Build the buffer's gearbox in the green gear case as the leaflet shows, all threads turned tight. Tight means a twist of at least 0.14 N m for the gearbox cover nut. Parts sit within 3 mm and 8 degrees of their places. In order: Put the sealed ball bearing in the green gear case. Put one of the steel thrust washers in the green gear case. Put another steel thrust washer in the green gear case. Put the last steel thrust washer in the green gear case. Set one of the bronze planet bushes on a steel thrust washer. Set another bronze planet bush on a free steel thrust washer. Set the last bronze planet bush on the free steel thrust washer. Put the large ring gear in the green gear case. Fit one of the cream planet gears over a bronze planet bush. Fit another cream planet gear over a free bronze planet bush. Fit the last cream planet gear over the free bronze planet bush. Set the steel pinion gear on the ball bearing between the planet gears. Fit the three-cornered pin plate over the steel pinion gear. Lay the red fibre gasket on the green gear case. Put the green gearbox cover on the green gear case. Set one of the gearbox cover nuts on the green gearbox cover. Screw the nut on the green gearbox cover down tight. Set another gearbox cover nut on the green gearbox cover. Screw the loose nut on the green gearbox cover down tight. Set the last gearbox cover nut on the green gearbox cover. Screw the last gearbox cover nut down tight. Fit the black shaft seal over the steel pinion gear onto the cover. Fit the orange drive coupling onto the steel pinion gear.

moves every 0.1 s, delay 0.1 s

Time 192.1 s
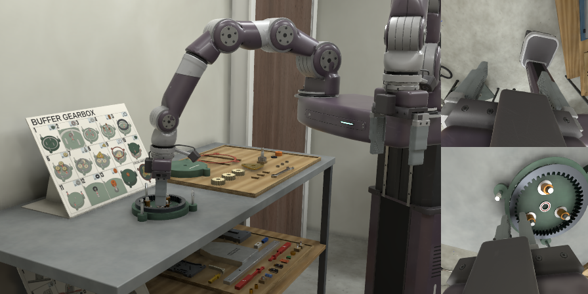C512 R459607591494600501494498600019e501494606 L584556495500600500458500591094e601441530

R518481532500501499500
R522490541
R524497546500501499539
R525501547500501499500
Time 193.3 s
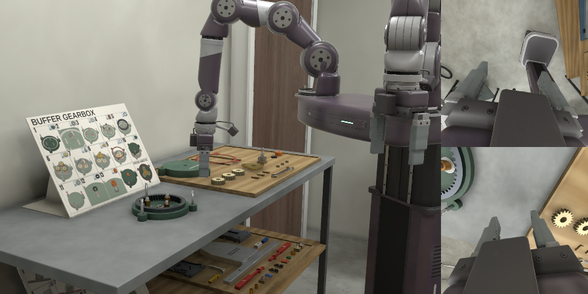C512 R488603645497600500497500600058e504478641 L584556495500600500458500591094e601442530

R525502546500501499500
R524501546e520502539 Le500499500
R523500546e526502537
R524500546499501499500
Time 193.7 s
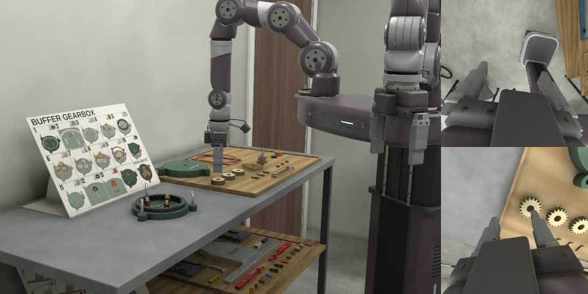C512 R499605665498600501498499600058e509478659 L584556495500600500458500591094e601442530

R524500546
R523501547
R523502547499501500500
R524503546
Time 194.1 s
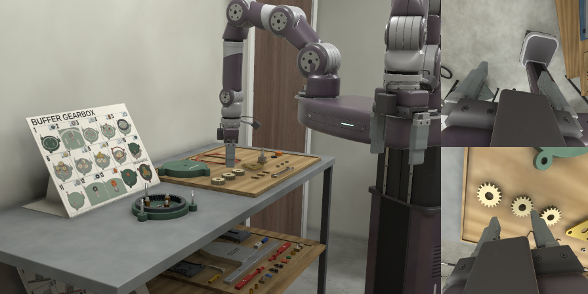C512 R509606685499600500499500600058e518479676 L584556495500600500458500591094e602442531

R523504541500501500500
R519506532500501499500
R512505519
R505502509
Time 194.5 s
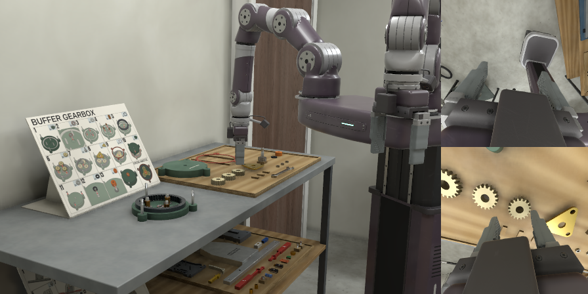C512 R518608702500600499500501600058e528483690 L584556495500600500458500591094e602442531

hold
hold
hold
hold
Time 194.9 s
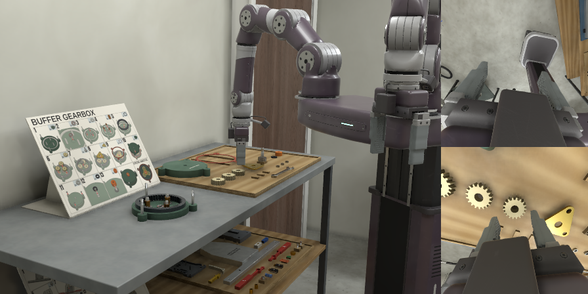C512 R518608702500600499500501600058e529483690 L584556495500600500458500591094e602442531

hold
R500500499
hold
hold
hold
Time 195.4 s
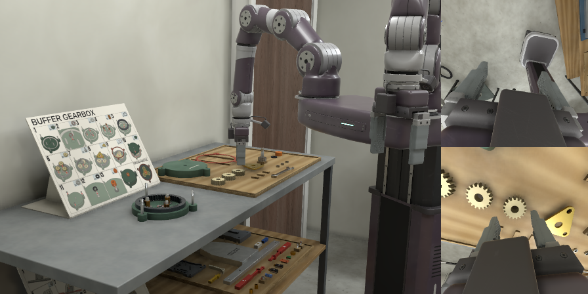C512 R518608702500600499500501600058e528483690 L584556495500600500458500591094e602442531

R501510500
R501519501
R500518500501500500500
R500512500
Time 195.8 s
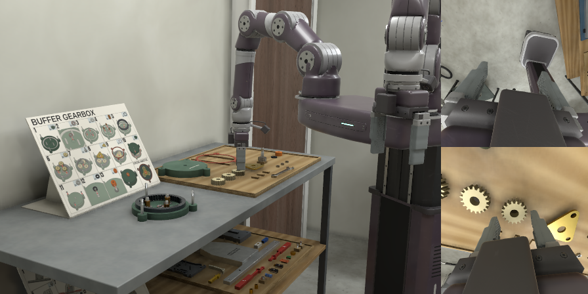C512 R518615703500600500500500600058e527489692 L584556495500600500458500591094e602442531

R501508499
R501505499
R500502499
hold
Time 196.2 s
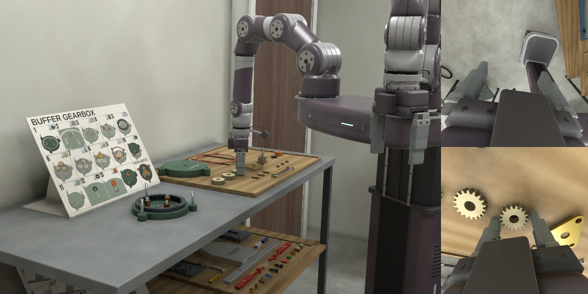C512 R518617703500600500500500600058e526492692 L584556495500600500458500591094e602442531

R501500499
R501500499500500500460
R501499499500500500460
R501499499500500500460
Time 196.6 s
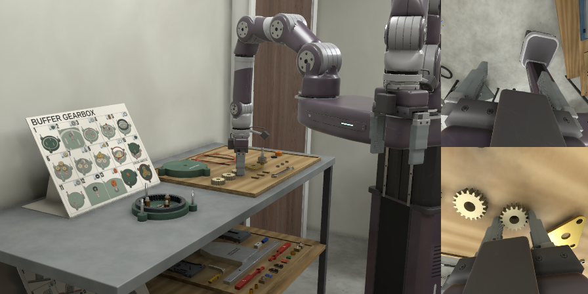C512 R518618703500600500500500600047e526492692 L584556495500600500458500591094e602442531

R500499500500500501490
R500498500500500501490
R501494499500500500490
R501489499
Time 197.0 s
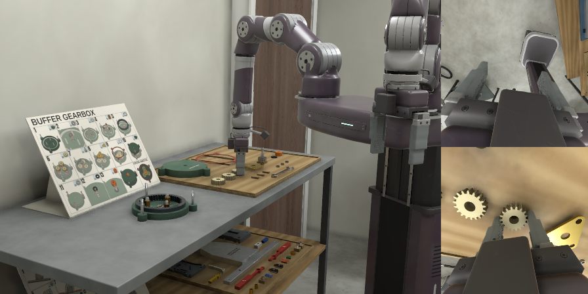C512 R518617703500600500500500600047e527492693 L584556495500600500458500591094e602442531

R501483499
R501480499
R500487500
hold
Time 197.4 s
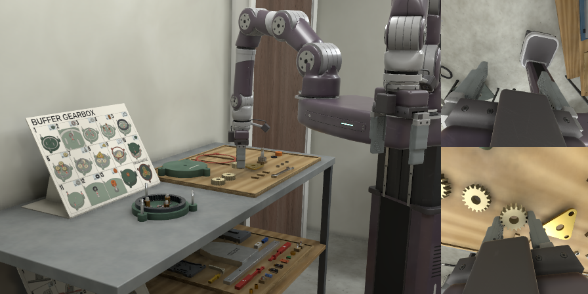C512 R518610703500600500500500600047e528486691 L584556495500600500458500591094e602442531

R500499500
hold
R499499497
R493498488500499500500
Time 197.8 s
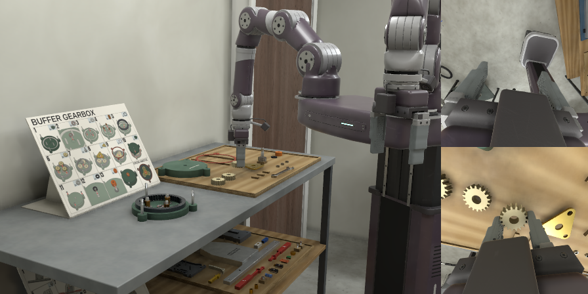C512 R518610702500600500500500600047e528485690 L584556495500600500458500591094e602442531

R485496476
R477495465
R471495459500499500500
R469495457
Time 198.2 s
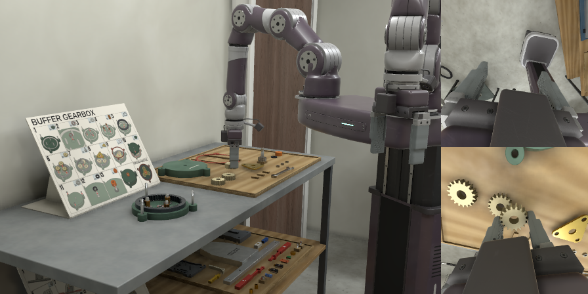C512 R510609691500600500499500600047e522483684 L584556495500600500458500591094e602442531

R470495456
R470495456
R470495456499499501500
R470494456
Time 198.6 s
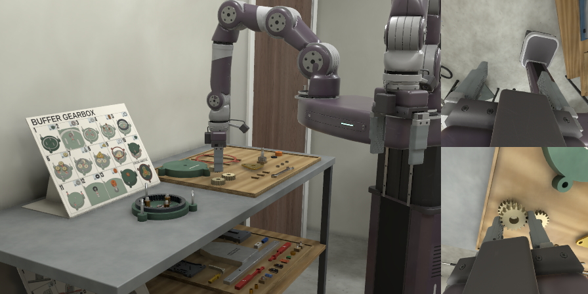C512 R495607669500600500498500600047e509481663 L584556495500600500458500591094e602442531

R470494457500499500500
R468495457500499500500
R469495457
R470495457499499501500
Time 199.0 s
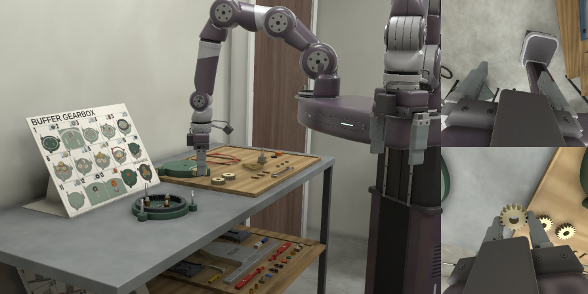C512 R481605650501600501497499600047e503481647 L584556495500600500458500591094e602442531

R470494457
R470495457499499501500
R469495457
R469495456499499500500
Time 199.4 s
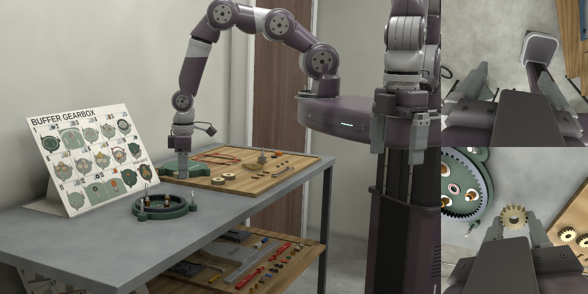C512 R468603631500600501495499600047e500484632 L584556495500600500458500591094e602442531

R469495457
R469495457499499501500
R471496458
R476500466499499501500
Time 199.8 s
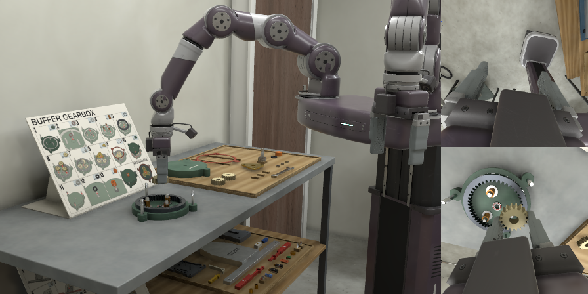C512 R454601612500600500494500600047e498490621 L584556495500600500458500591094e602442531

R483502475
R491501487
R497500497
hold
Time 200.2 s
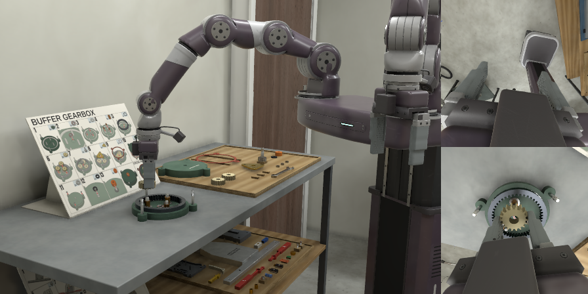C512 R449602605500600500493500600047e497495617 L584556495500600500458500591094e602442531

R501499501
hold
hold
R501511501
R501521501
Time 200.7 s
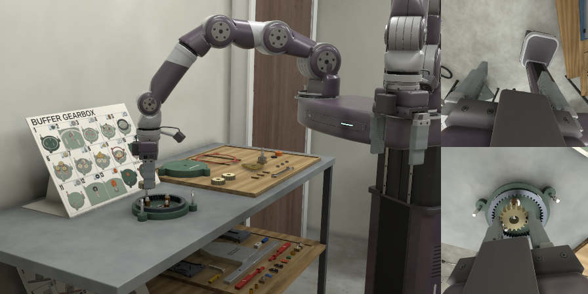C512 R449603605499600499493500600047e496497617 L584556495500600500458500591094e602442531

R501519501
R501512501
R501507501
R501505500
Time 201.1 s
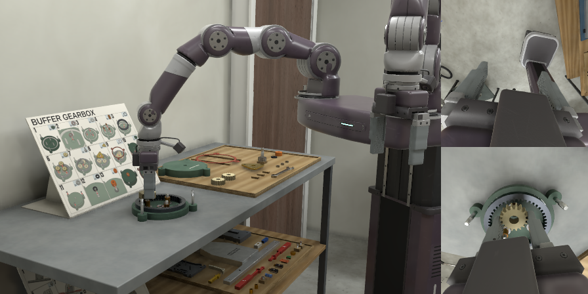C512 R449610605500600500493500600047e495502617 L583556495500600500458500591094e602442531

R500504501
R498502501
R499501499500498500500
R501500498500497500500
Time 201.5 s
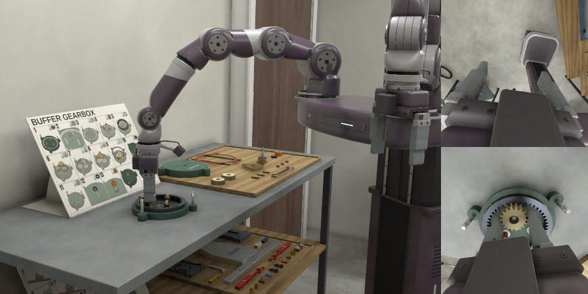C512 R449612606500600500493500600047e495504617 L584556495500600500458500591094e602442531

R503499499
R504499500500501501500
R503499501500503500500
R501499502500504500500
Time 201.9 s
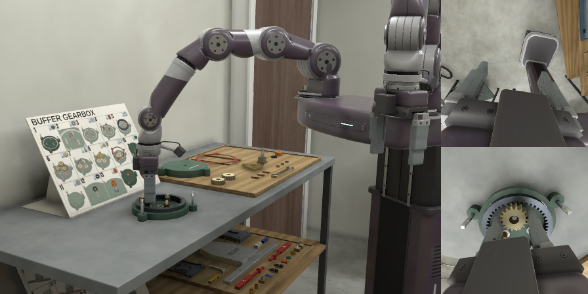C512 R450613605499600500492500600047e495503617 L583556495500600500458500591094e602442531

R500499501500504500500
R499498499
R500498498500500500500
R501499499500498500500
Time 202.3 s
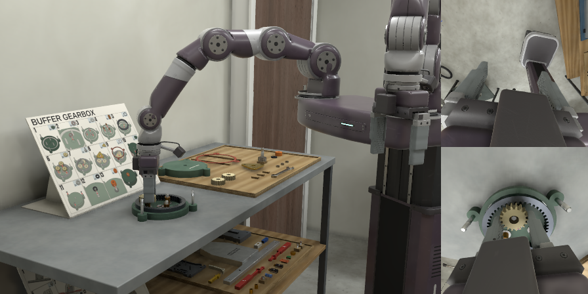C512 R449612605500600500496500600047e495504617 L584556495500600500458500591094e602442531

R502499500500496500500
R503499501500496500500
R502500501
R501500500499501500500
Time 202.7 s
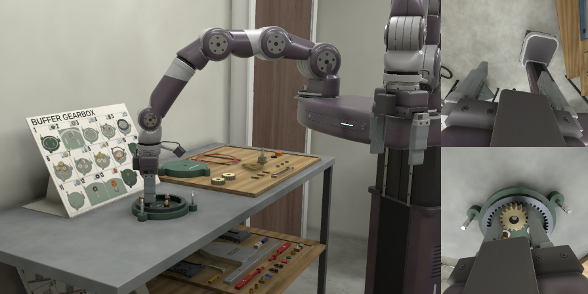C512 R450613606499600500492500600047e495504617 L584556495500600500458500591094e602442531

R501501500499502500500
R501502500
R501502500
hold
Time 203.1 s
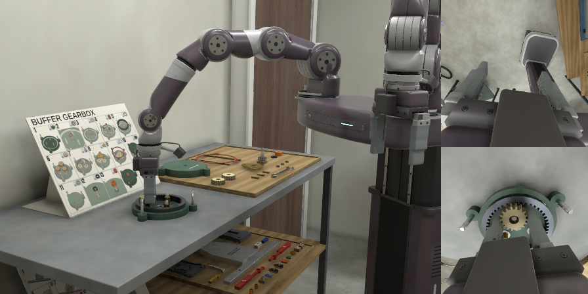C512 R450613605500600500493500600047e495504617 L584556495500600500458500591094e602442531

hold
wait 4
R502499501
hold
hold
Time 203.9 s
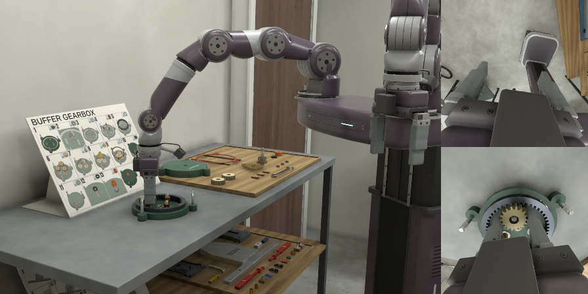C512 R450614606499600500493500600047e495504617 L584556495500600500458500591094e602442531

R501502500
R501505500
R501506500
R501506500
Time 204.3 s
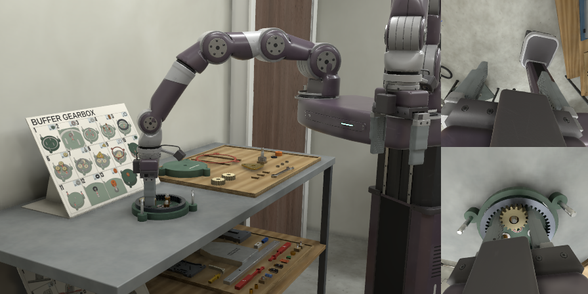C512 R450616606499600500493500600047e495506617 L584556495500600500458500591094e602442531

hold
R501501501
hold
hold
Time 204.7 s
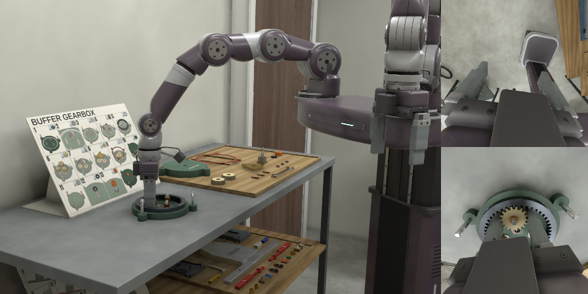C512 R450617606499600499493500600047e495507617 L584556495500600500458500591094e602442531

R500499500
hold
hold
R501499501
R501499501500500500510
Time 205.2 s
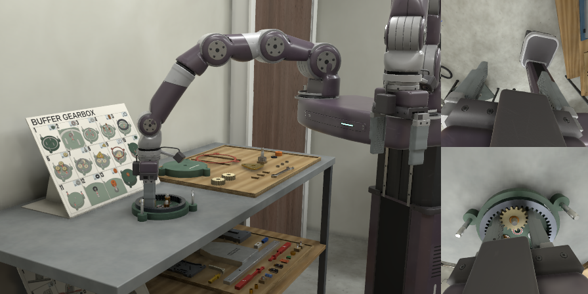C512 R449617605500600500493500600047e495507617 L584556495500600500458500591094e602442531

R501499501500500500505
hold
hold
hold
R501490500
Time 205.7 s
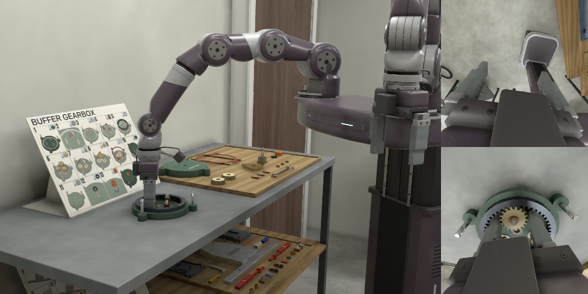C512 R449617606500600500493500600052e495507617 L584556495500600500458500591094e602442531

R502478501
R508474509500504500500
R516475521500510500500
R524483532500512500500
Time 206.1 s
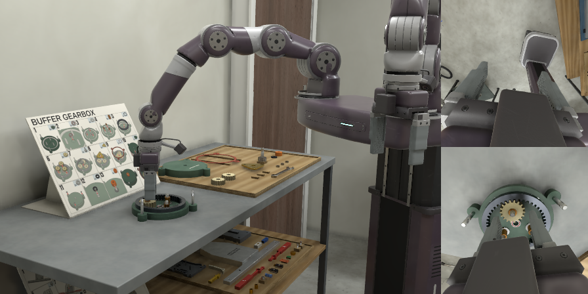C512 R452608608499600500498500600052e496496620 L584556495500600500458500591094e602442531

R529492540500513499506
R530498543501513499500
R530500543501512499500
R531500543500512499500
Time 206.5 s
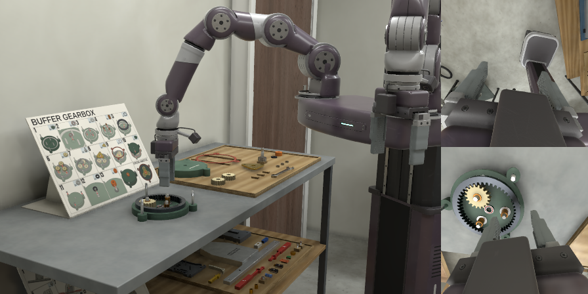C512 R463605625499600500517500599058e499487630 L584556495500600500458500591094e602442531

R532500543500513500500
R531501542501513500500
R531501542501512499500
R532501543500512499500
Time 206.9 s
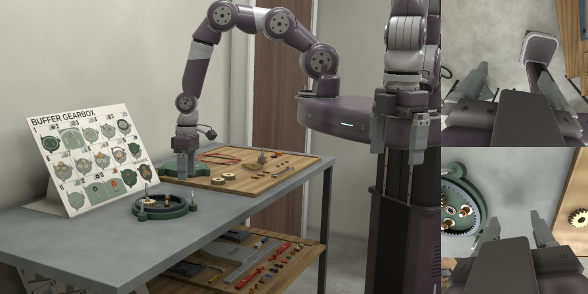C512 R477605644499600500536500593058e502483644 L584556495500600500458500591094e602442531

R531501543500513500500
R531502542501513499500
R531502542501512499500
R526504536501513500500
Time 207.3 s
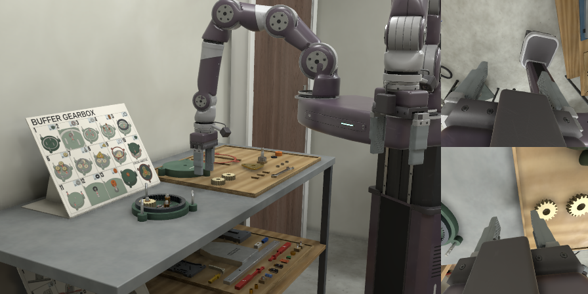C512 R490606663500600500553500585058e508482660 L584556495500600500458500591094e602442531

R519505526500513500500
R512504515500508500500
R505501505
hold
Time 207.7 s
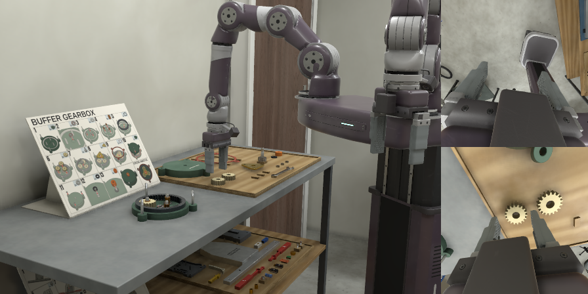C512 R497608673500600500564501577058e511483666 L584556495500600500458500591094e602442531

R500499500
R500500500
R500508500
R500518500
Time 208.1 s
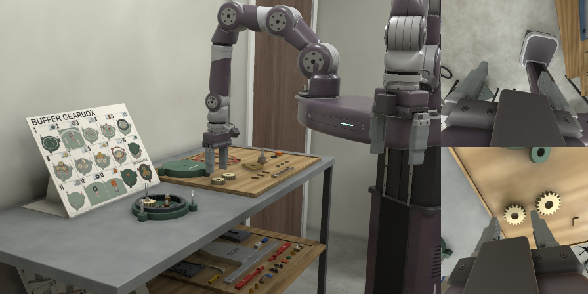C512 R497608673500600500564500577058e510483666 L584556495500600500458500591094e602442531

R500518500
R500513500
R501508499
R501505499
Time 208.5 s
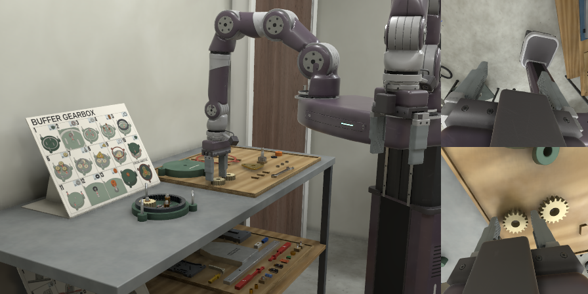C512 R496616673500600500564500577058e508490668 L584556495500600500458500591094e602442531

R501503500
R501501500
hold
hold
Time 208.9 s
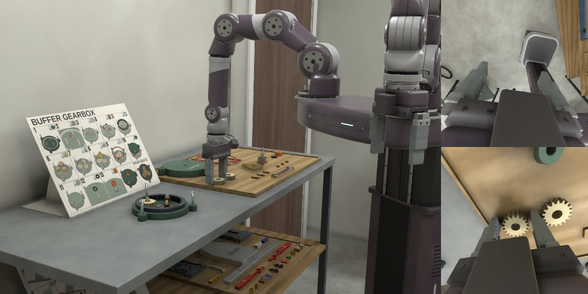C512 R497618673500600500564500577058e508492668 L584556495500600500458500591094e602442531

R501499500500500500460
R501499500500500500460
R501499500500500500490
R501499500500500500490
R501498499500500500490
R501493499
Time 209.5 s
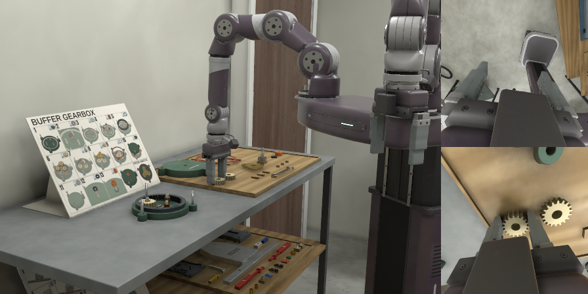C512 R497618673500600500564500577047e508492668 L584556495500600500458500591094e602442531

R501487500
R501482500
R501481500
R501489499
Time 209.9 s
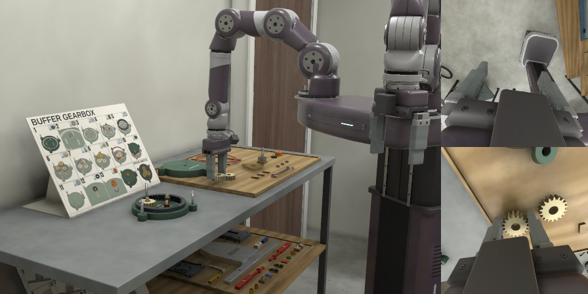C512 R497612673500600500564500577047e510485667 L584556495500600500458500591094e602442531

hold
hold
hold
hold
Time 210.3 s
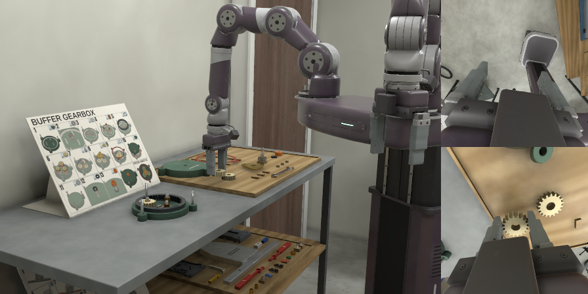C512 R497610673500600500564500577047e510485667 L584556495500600500458500591094e602442531

R495497488500502500500
R488495475500504500500
R483494464500504500500
R480494457500504500500
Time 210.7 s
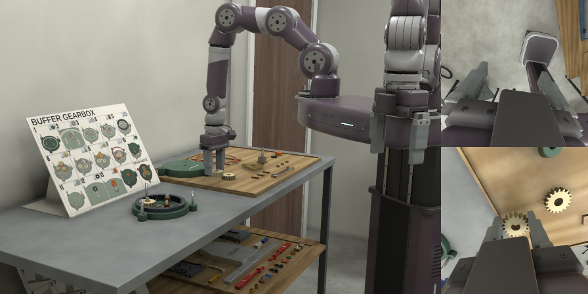C512 R493609666500600500567500574047e506483658 L584556495500600500458500591094e602442531

R479494454500504500500
R478493454500505500500
R478493455499505500500
R478493454499504501500
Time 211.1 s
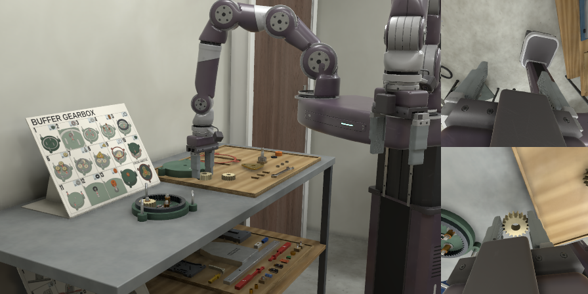C512 R483606645501600501572499569047e502482641 L584556495500600500458500591094e602442531

R479493454499504501500
R479493454499505500500
R479494454499505500500
R478494455499504501500
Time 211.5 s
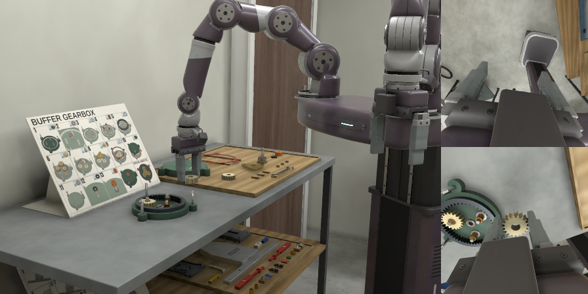C512 R474604628500600501576499565047e502483630 L584556495500600500458500591094e602442531

R478494455499504501500
R479495456499504500500
R482498463499504500500
R487501473499504501500
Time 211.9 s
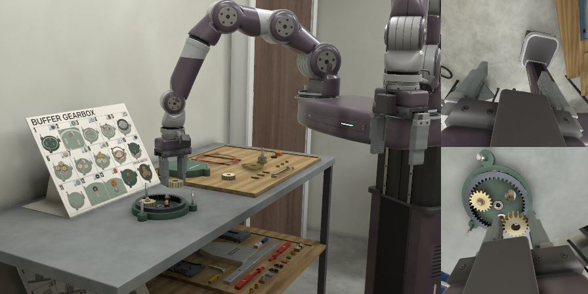C512 R465602607500600501580499559047e501486617 L584556495500600500458500591094e602442531

R494501486499503501500
hold
hold
hold
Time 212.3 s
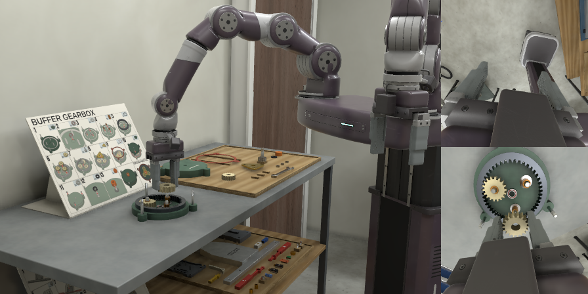C512 R461602600499600500583501556047e501489613 L584556495500600500458500591094e602442531

hold
hold
R500500501
hold
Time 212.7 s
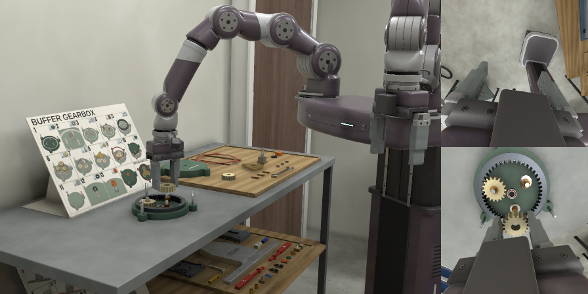C512 R461602600500600500583501556047e501489613 L584556495500600500458500591094e602442531

R500499501
hold
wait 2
R501511500
R501521501
